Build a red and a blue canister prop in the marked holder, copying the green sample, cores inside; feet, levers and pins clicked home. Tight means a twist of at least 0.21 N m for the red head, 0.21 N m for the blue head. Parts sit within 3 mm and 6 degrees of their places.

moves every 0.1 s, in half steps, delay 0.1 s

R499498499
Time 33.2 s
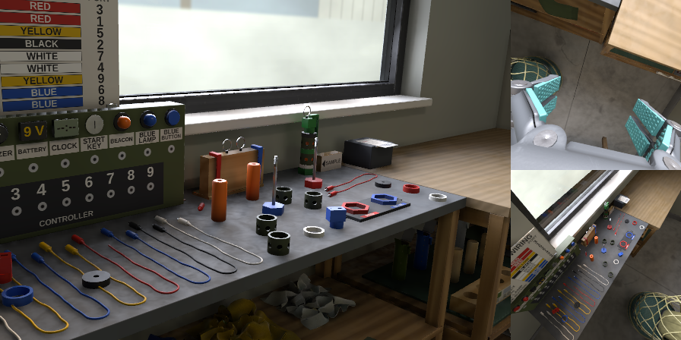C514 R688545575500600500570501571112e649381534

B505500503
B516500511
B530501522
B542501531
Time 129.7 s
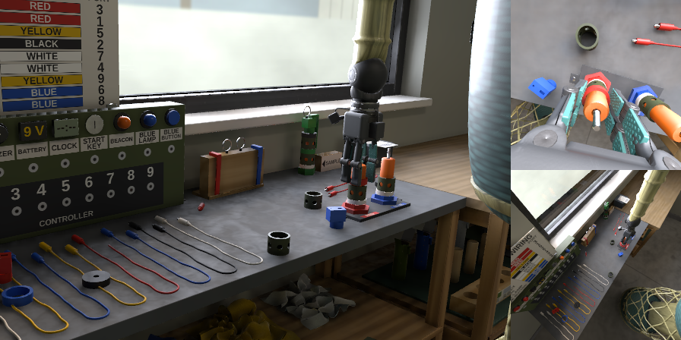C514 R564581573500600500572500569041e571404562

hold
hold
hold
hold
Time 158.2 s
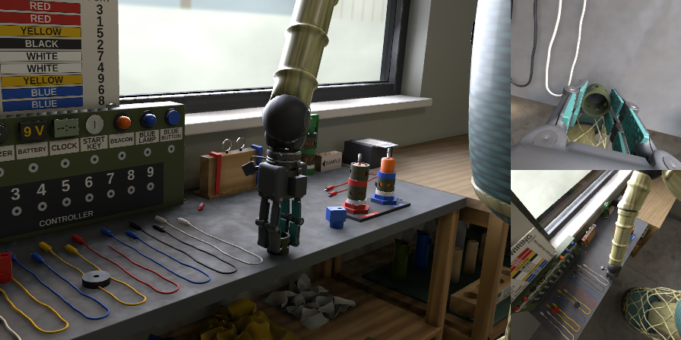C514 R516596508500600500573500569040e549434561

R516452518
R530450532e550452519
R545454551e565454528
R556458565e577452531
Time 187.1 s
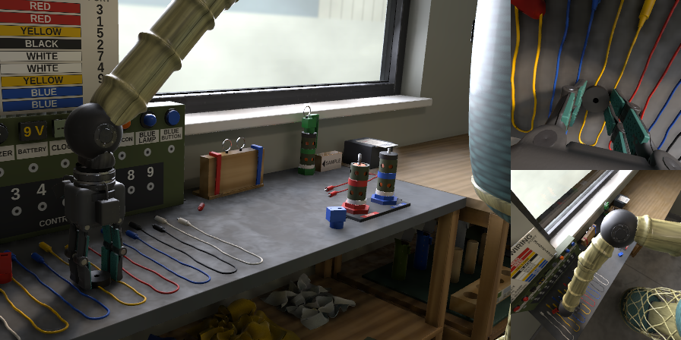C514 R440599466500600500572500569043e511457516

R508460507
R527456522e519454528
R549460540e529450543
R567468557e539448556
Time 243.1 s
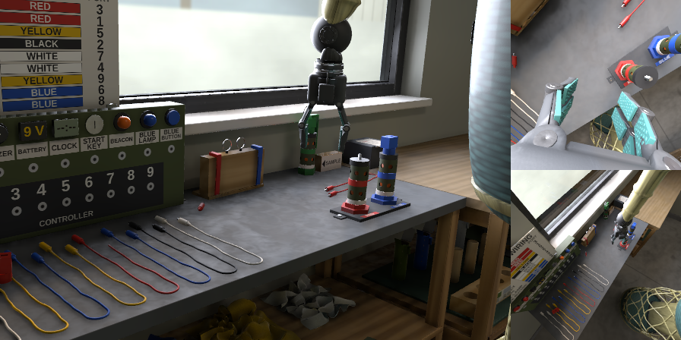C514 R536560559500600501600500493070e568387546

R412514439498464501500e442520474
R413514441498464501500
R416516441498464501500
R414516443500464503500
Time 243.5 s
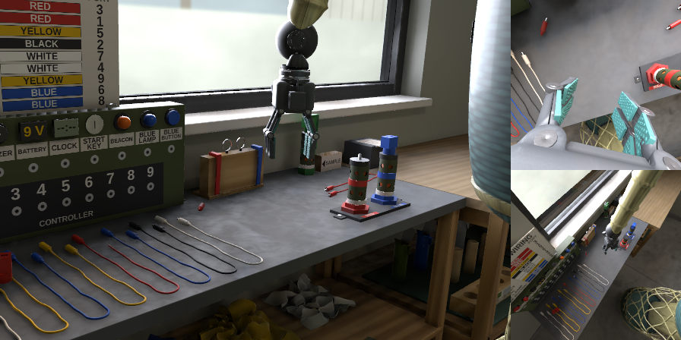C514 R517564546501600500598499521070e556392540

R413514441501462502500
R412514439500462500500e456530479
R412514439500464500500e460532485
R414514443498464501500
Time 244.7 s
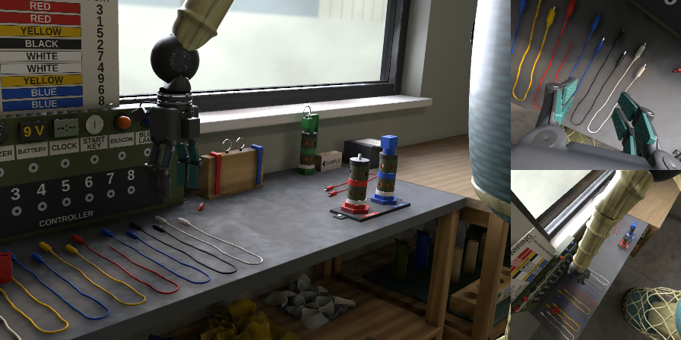C514 R461574506500600500549500587070e527418527

R415514440500464500500e463556478
R415516440501462502500e462562477
R414514443500464503500e462562474
R413516441500464503500e463562468
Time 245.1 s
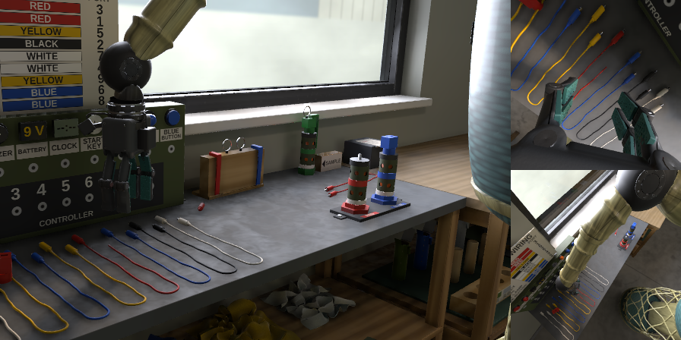C514 R442577493501600500523500597070e519432522

R413516441500464503500e462568464
R412516439501462502500e464572460
R413516441501462502500
R414516443500464503500
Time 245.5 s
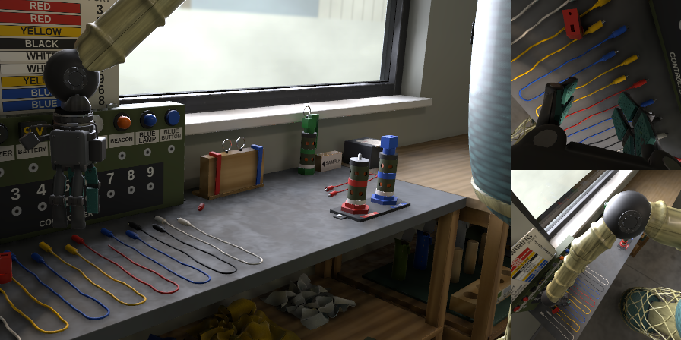C514 R423581480501600500494500600070e511448513

R414516443500464503500
R422514446501468502500
R432512452501472502500
R450508465500478503500
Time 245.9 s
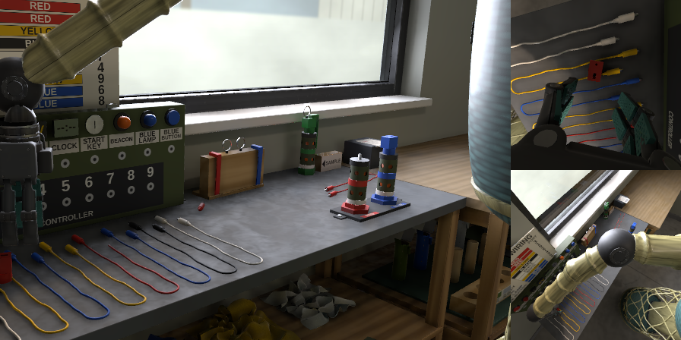C514 R406584468501600500470500595070e504464499

R467506477500486503500
R484502492
R496502498501498502500
hold
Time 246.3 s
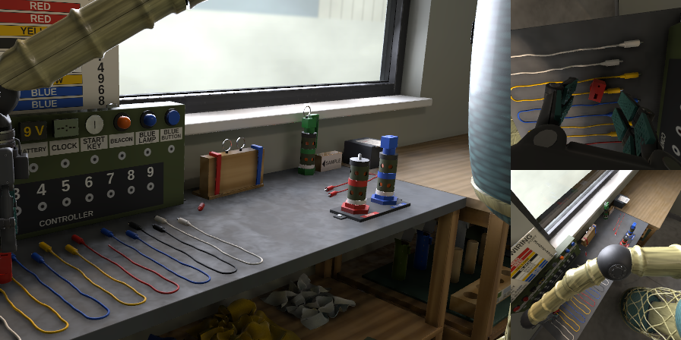C514 R402585465501600500464500593070e503469494

hold
R497512500500498500474
R497526500e500530497
R499538498
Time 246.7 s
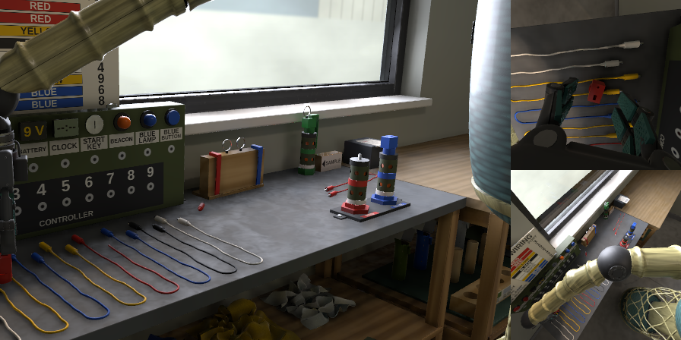C514 R401588465501600500463500593052e503472494

R497540500
R499530498
R502520499
R500510500
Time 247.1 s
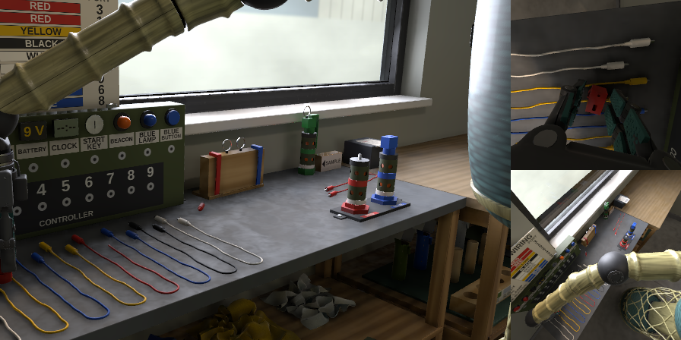C514 R401594464501600500463500593044e503479492

hold
hold
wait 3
R501500502
hold
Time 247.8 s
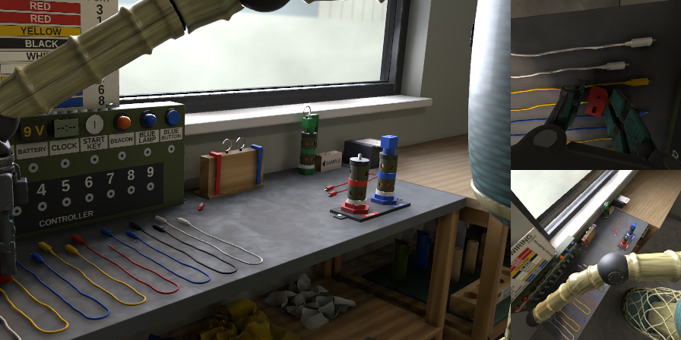C514 R401595465500600500463500593044e503479492

R501498502
hold
hold
hold
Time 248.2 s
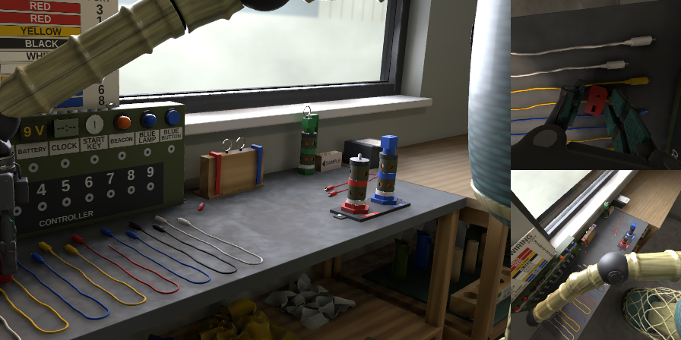C514 R401595465500600500463500593044e503479492

R500500500500498500460
R502500499500498500460
R502500499500500500460
R500500500500500500467
hold
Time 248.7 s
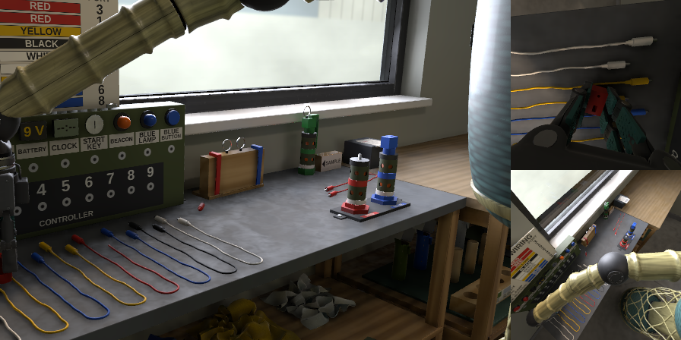C514 R402595465500600500462500593024e503479492

hold
R503488500
R504468502
R517456512500496500500
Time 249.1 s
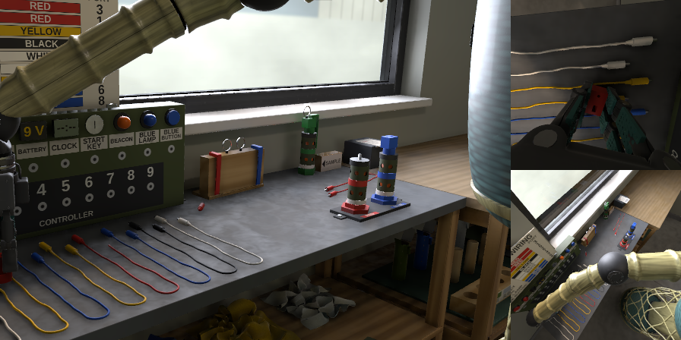C514 R402593465500600500462500593023e503475493

R543458525500490500500e516430559
R565464541500486500500e526424581
R579472552497482500500e531422585
R590482557499478498500e537430583
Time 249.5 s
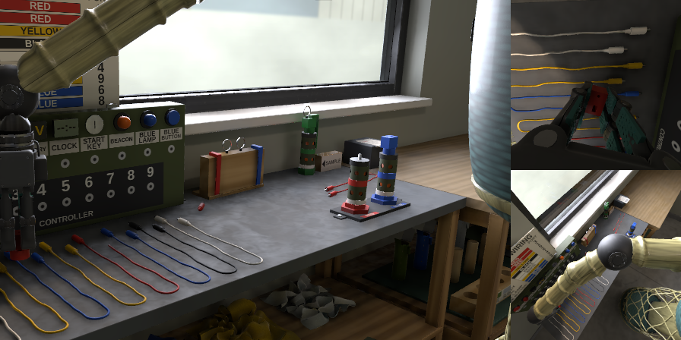C514 R412585472499600501455499589023e508459508

R590480559499478498500
R592482555498478497500
R591480558500478497500
R591482558500478497500e549448569
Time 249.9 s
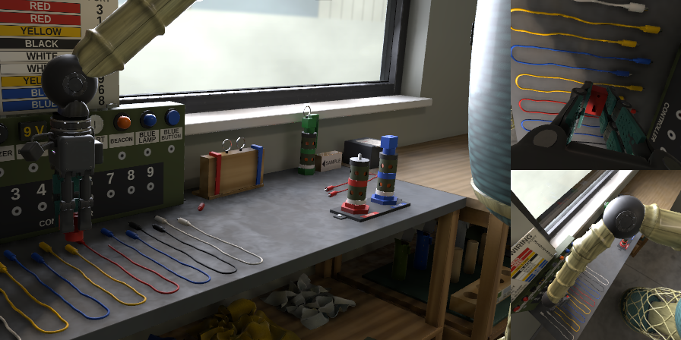C514 R431581484499600500440500580023e517444524

R591482558500478497500e553456571
R591482558499478498500e556458568
R591482558499478498500e558454561
R590480557500480497500e558458558
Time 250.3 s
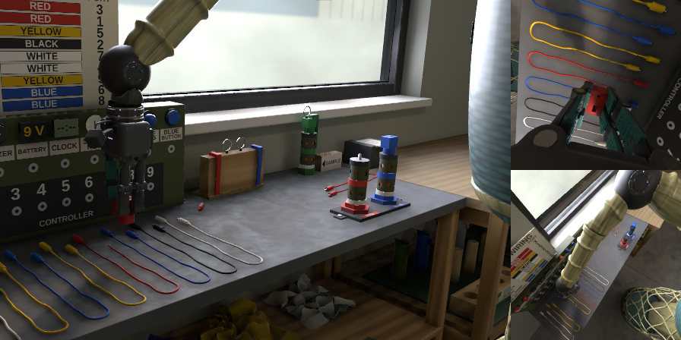C514 R450577497499600500428499569023e529433539

R591482558500480497500e561464559
R590484557499478498500e566466558
R590482557500478500500e569468555
R591482558502478499500e572468553
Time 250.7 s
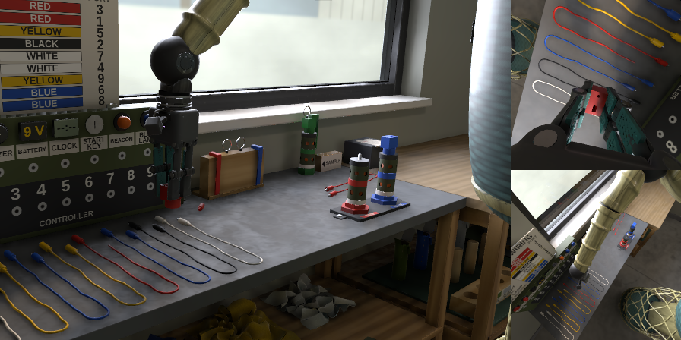C514 R470573510499600500418500557023e543425552

R590482557500478497500e572470550
R591482558500478497500e578474551
R591482558500478497500e581474548
R588482558500480500500e584476546
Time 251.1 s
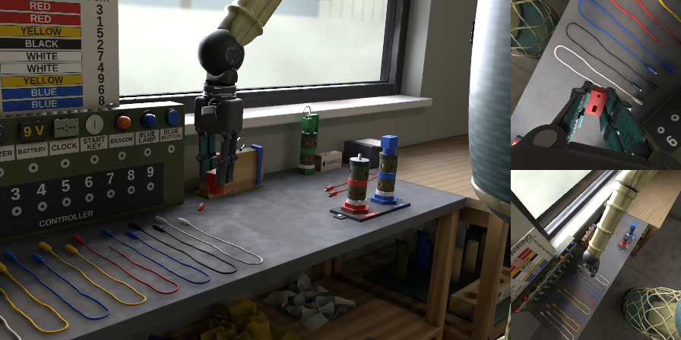C514 R489569523499600500409499542023e560418563

R588482558500480500500e589478545
R590482557500478497500e592482543
R590482557500478497500e594484538
R590482557502478499500e600484536
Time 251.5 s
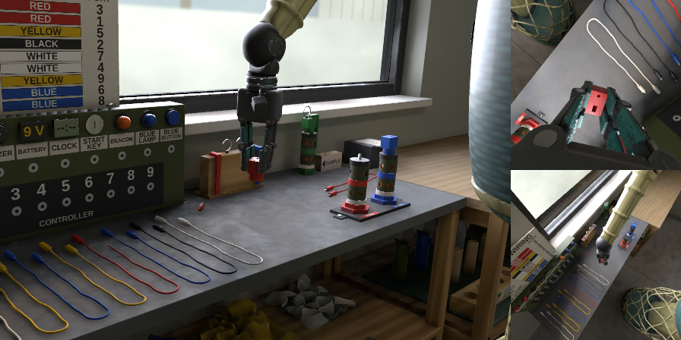C514 R509565536500600500404500527023e580414572

R590482557502478499500e604486533
R590482557502478499500e606490529
R588482558499480498500e611492525
R588482558500480497500e613494521
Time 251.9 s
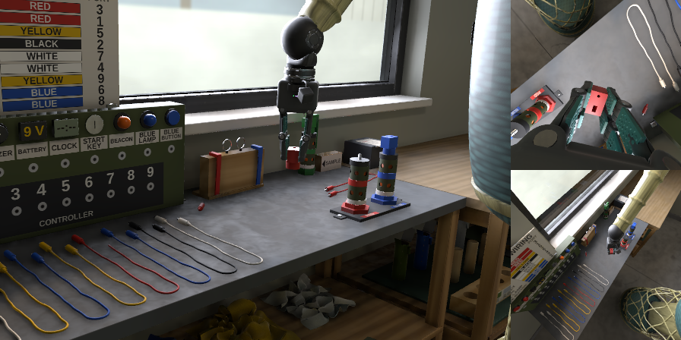C514 R528561549499600500401499510023e604411579

R590482557502478499500e616498516
R590482557502478499500e620500510
R590482557500478497500e621504505
R582484553500480497500e612506501
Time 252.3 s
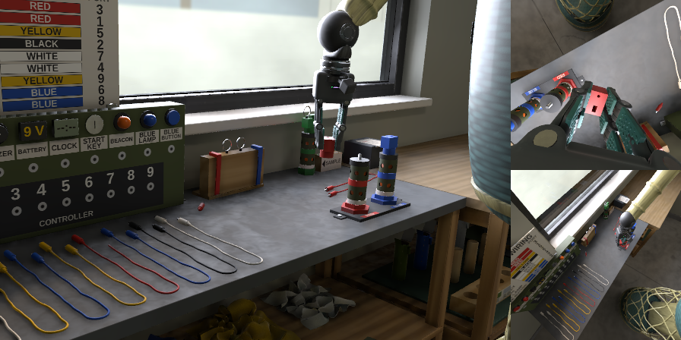C514 R548557562499600500400499494023e632412582

R574490549502482499500e599508496
R561496539502486499500e575508495
R541498526500490497500e548508496
R522500516e523504497
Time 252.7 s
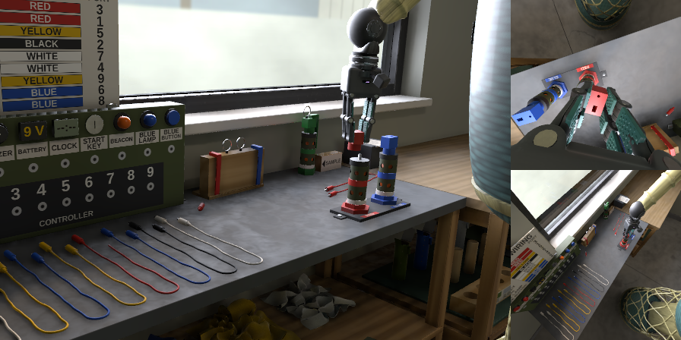C514 R562555571499600499402499482023e650414582

R508500507502498499500
hold
hold
hold
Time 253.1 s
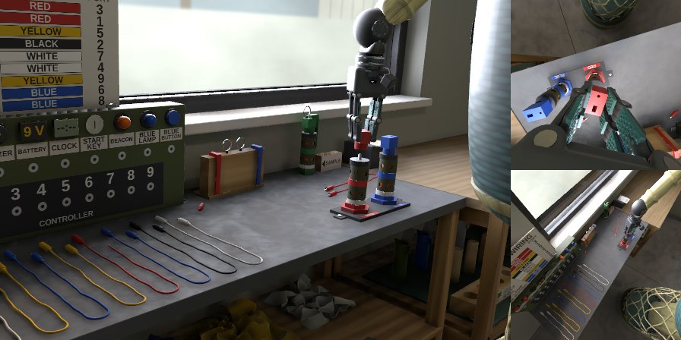C514 R564555573500600500402500480023e651414582

hold
hold
hold
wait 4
R499510498500502500500
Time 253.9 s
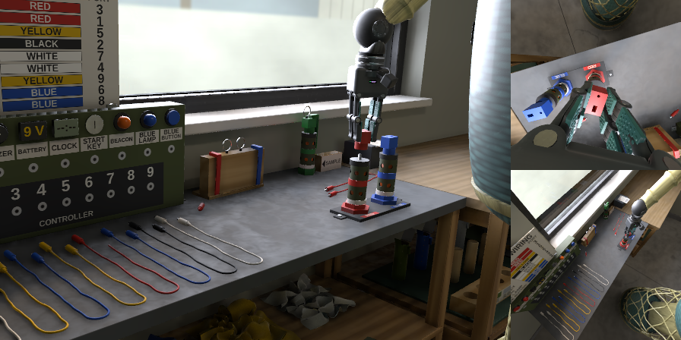C514 R564555573500600500402500480023e651414582

R499520498
R499520498500502500500
R499516498
R499512498
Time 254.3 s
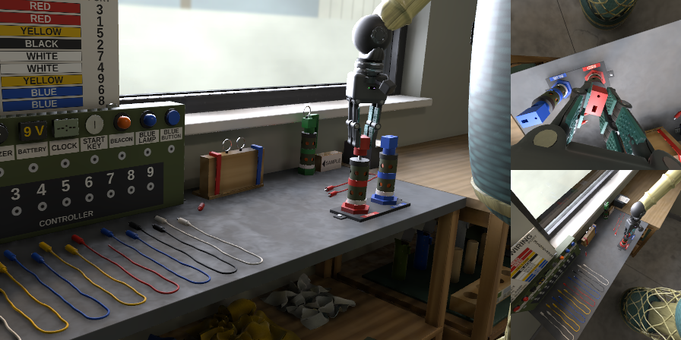C514 R564559573500600500402500481023e648416583

R500512497
hold
R499504496
hold
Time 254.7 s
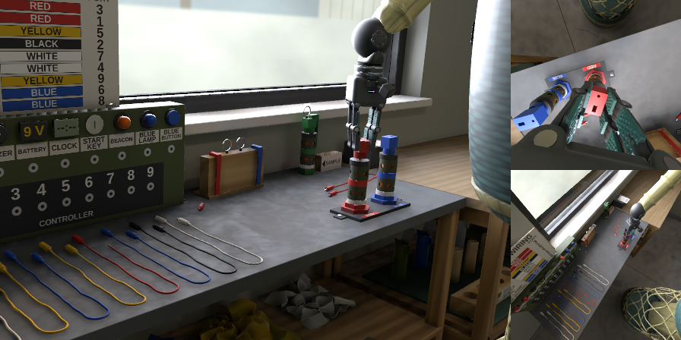C514 R564561573500600500402500481023e647416583

hold
R499504496500536500500e500506503
R498502497500574500500
R498502497500594500500e493498501
R498502497500600500500
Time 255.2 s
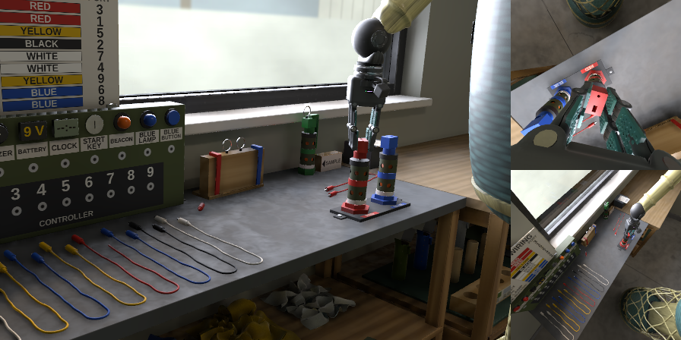C514 R564561573500600500401500517023e646416583

R498502497500602500500e492496499
R499502498499602498500
R499502498497604500500e489494499
R499502498499604498500e489494499
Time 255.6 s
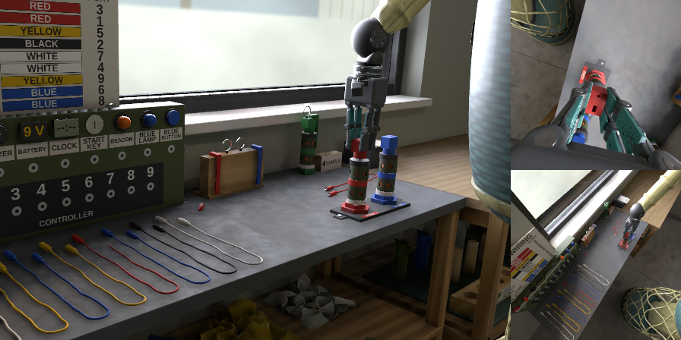C514 R564561573500600500441500581023e644414583

R499502498499604498500
R499502498498604501500e490494497
R499502498498604501500e492494499
R500502500497604500500e492494499
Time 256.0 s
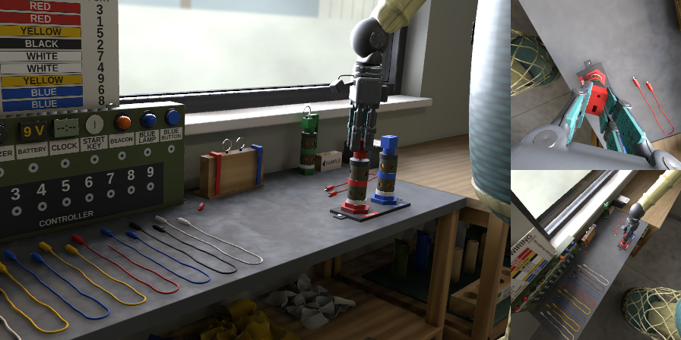C514 R563561574500600501515499599023e641411582

R502502499497602500500e488492497
R500502497498604501500e489490496
R502502499498604501500e486490495
R502502499498604501500e486488495
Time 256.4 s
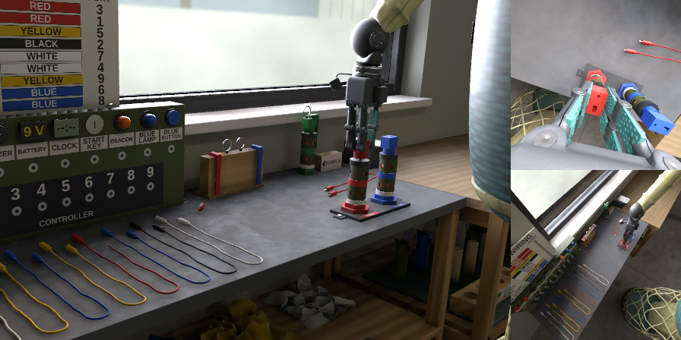C514 R564561574500600501580499560023e637408580

R500502497498604501500e483488495
R500502497498604501500
R500502497498602501500e480484490
R500502497498596501500
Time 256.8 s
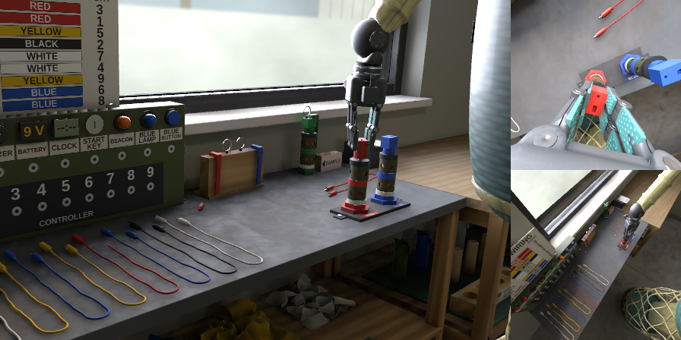C514 R564561574500600501599500488023e632404578

R500502497498580501500e482488494
R500502497498546501500
hold
hold
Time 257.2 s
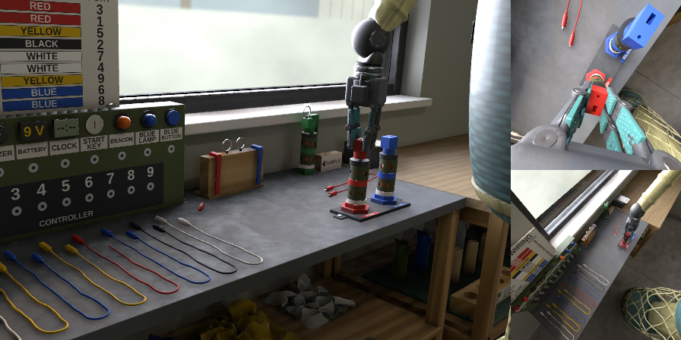C514 R564561574500600500583500444023e629402577

R499500498500500500500
hold
hold
hold
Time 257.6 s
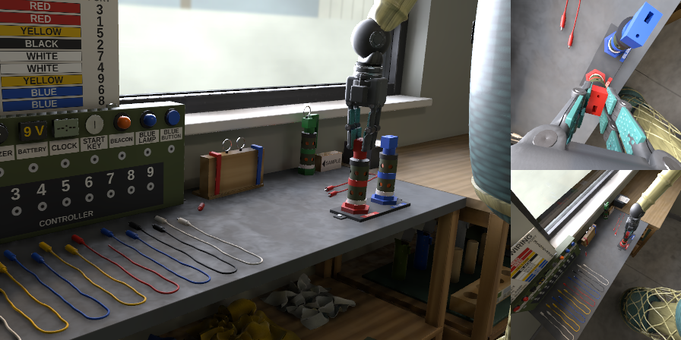C514 R564561574501600500583500444023e629402577

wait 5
R499500498500500500537
hold
hold
hold
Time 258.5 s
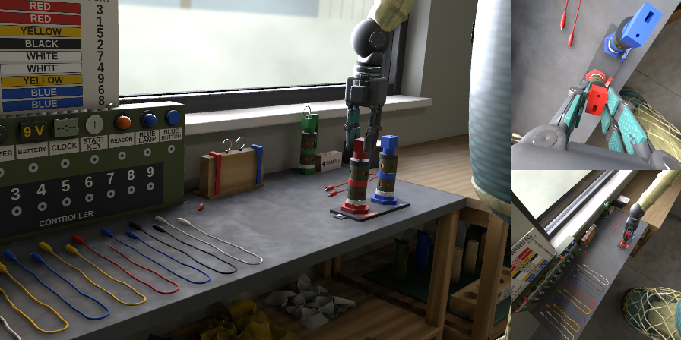C514 R564561574501600500583500444052e629402577

hold
hold
R500498500500486500500
R499500498498452501500e522514508
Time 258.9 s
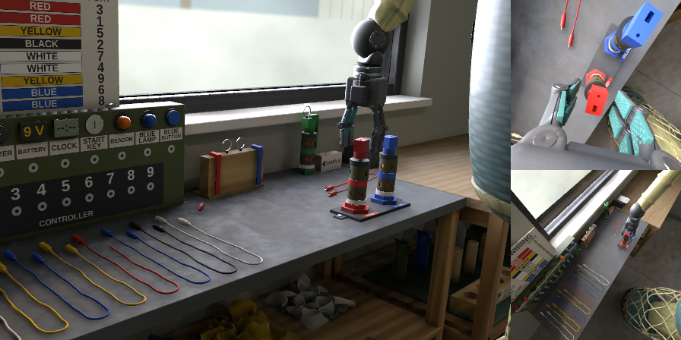C514 R564561574501600500585500448061e629402577

R499502496498422501500e530522512
R500502497501406502500e527522512
R499500498501400502500e526520510
R498498497500396500500e522518508
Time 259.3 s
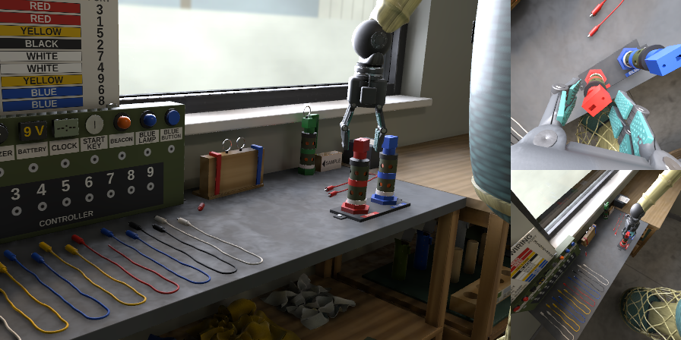C514 R564561574500600500599500512061e636406580

R499500496502396499500e521518507
R500500497500398500500
R499500498500398500500e518516506
R499498498501396502500
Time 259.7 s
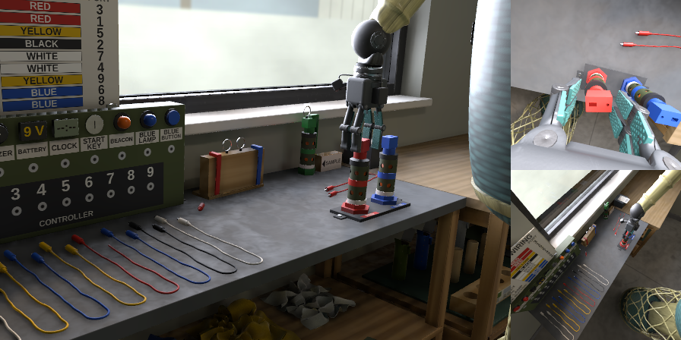C514 R564561573500600500562500579061e640410581

R499500498500396500500e515512506
R499500498500398500500e515516506
R500500500500398500500e515514506
R500498500501396502500
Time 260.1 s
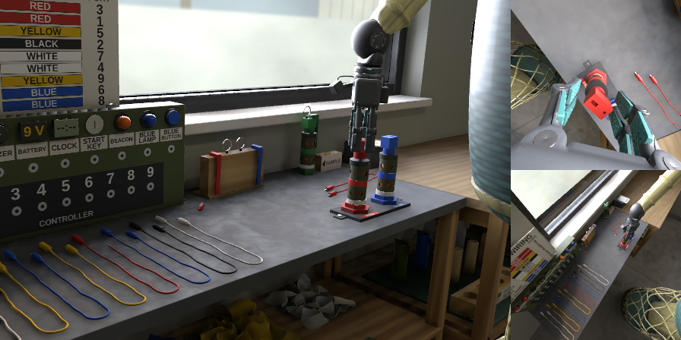C514 R564561573500600500488500599061e643413582

R499498498501396502500e512510503
R500500497500402500500
R500500497500410500500e510510503
R499500498500438500500
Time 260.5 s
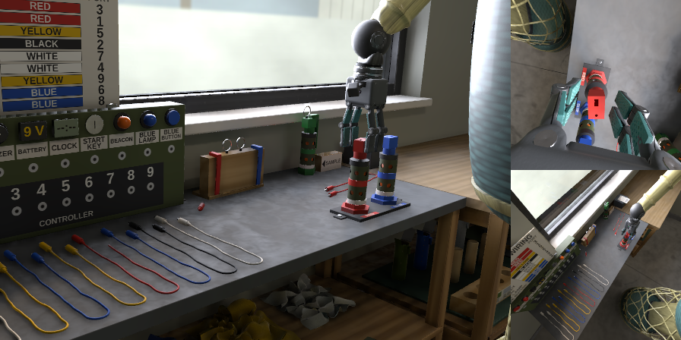C514 R564561573500600500424500565061e645415583

R500500500500474500500
R500498500
hold
R499498498500500500460
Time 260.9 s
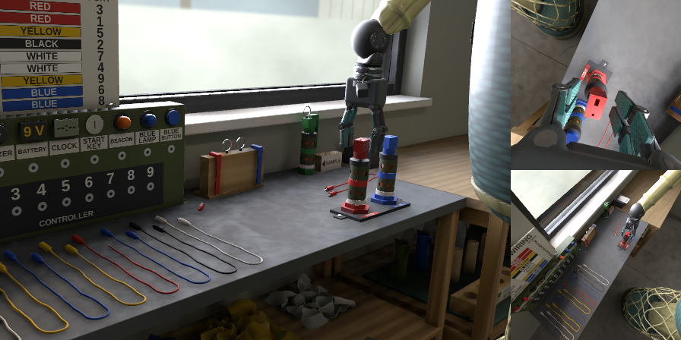C514 R564561573500600499417500556061e645415583

R499500498500500500460
R499500498500500500460
R499500498500500500463
hold
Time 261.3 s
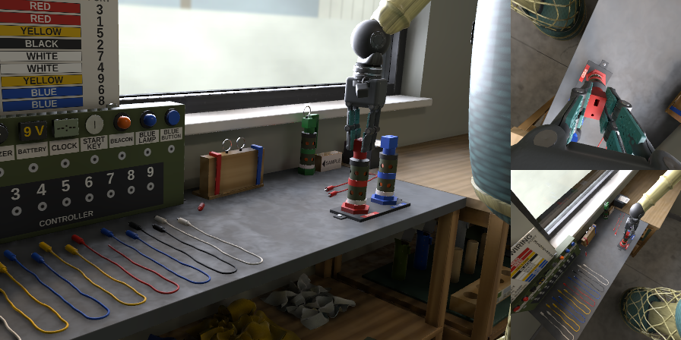C514 R564561573500600499417501556024e645415583

R502498499501526502500e502500499
R502500499500564500500e497496500
R500500497502588499500e492492499
R500500497502596499500
